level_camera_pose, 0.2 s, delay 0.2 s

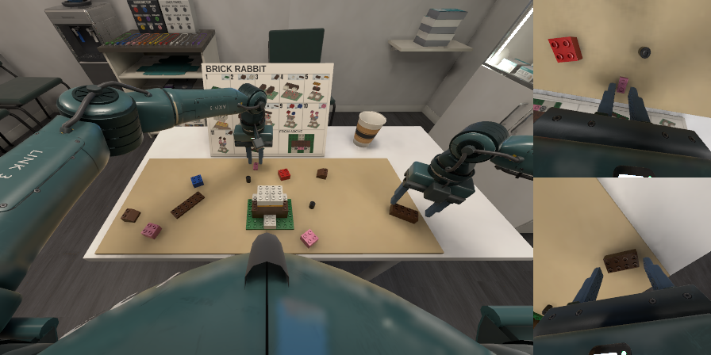R 381 426 274, 0 100 0, 88 0 -47, 72. L -37 440 461, 0 100 0, -100 0 2, 24. Base. Head 0 49. Camera 1214, 0 75 66, 100 0 0
R595607318500600500588500453072 L491610365500600500400500502024 B500500500 E500500

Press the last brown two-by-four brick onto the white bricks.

L491614365500600500400500502024
